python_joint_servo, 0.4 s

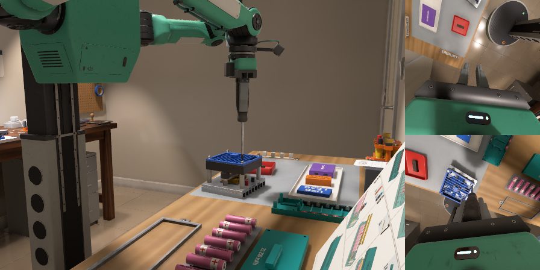R joints 96 16 -105 92 -84 76 -138, 572 5 245, -2 1 -100, 54 -84 -2, 29. L joints 96 72 -70 127 107 -108 -16, 415 341 442, 0 -1 -100, -96 -27 0, 18. Torso joints 789. Base. Camera 877 -852 309, -43 89 -15, 90 44 -1
right.servo_j([1.668, 0.276, -1.835, 1.609, -1.468, 1.326, -2.402])
right.gripper.move(0.029)
left.servo_j([1.668, 1.264, -1.229, 2.219, 1.870, -1.887, -0.286])
left.gripper.move(0.018)
torso.move(0.789)
base.move(0.000, 0.000, 0.000)

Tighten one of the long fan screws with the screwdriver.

right.servo_j([1.666, 0.271, -1.852, 1.609, -1.480, 1.309, -1.746])
right.gripper.move(0.000)
left.servo_j([1.668, 1.263, -1.229, 2.218, 1.870, -1.887, -0.286])
